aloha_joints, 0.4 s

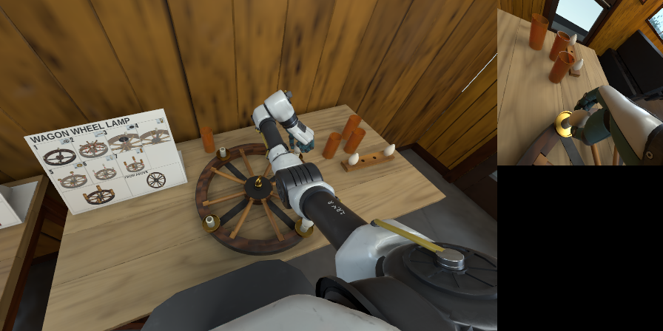R joints 48 8 44 -28 -107 115, 528 -408 912, 3 -1 -100, -59 -81 -2, 26, tips 14 24 124, 23 66 125, 6 65 125, -10 42 56, -22 42 51. Torso joints 407. Base. Camera 68 -29 1503, 58 -21 -78, -34 -94 0
[0.831, 0.140, 0.770, -0.485, -1.869, 2.013, 0.27, 0.014, 0.024, 0.124, 0.023, 0.066, 0.125, 0.006, 0.065, 0.125, -0.010, 0.042, 0.056, -0.022, 0.042, 0.051, 0.407, 0.000, 0.000, 0.000]

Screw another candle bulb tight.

[0.768, 0.141, 0.884, -0.510, -1.837, 1.858, 0.13, 0.014, 0.027, 0.124, 0.023, 0.065, 0.125, 0.006, 0.064, 0.124, -0.011, 0.042, 0.056, -0.021, 0.042, 0.051, 0.407, 0.000, 0.000, 0.000]
